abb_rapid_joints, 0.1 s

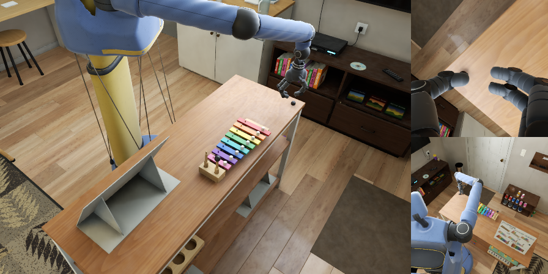R joints 86 10 -111 62 -70 6 -53, 911 -12 99, -1 -1 -100, -95 -31 1, 34, tips 0 -29 158, 15 27 160, -15 27 160. Torso joints 863. Base. Camera 700 -1465 1131, -13 71 -70, 98 18 1
MoveAbsJ [85.5,9.6,-110.8,62.2,-69.6,5.7,-53.4], vmax, fine, tool0;
g_MoveTo 33.8;
Set_thumb [0.0,-29.0,158.2];
Set_index [15.2,27.4,160.0];
Set_middle [-15.2,27.1,159.7];
Set_torso [862.6];
Set_base [0.0,0.0,0.0];

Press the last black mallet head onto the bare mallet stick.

MoveAbsJ [83.7,3.7,-111.7,52.9,-68.7,7.2,-55.9], vmax, fine, tool0;
Set_thumb [0.0,-29.7,158.5];
Set_index [15.2,28.0,159.9];
Set_middle [-15.2,27.0,159.7];
